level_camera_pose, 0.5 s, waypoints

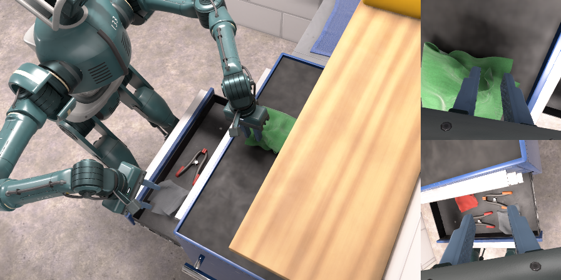R -258 920 385, 40 90 15, -45 34 -83, 40. L 6 996 590, 17 98 -9, -85 19 49, 26. Base. Camera 1417, -10 86 50, 99 12 0
R435730346540590515455534417040 L502749398517598491415519549026 B500500500

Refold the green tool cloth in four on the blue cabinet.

L502751397514599492415516550026
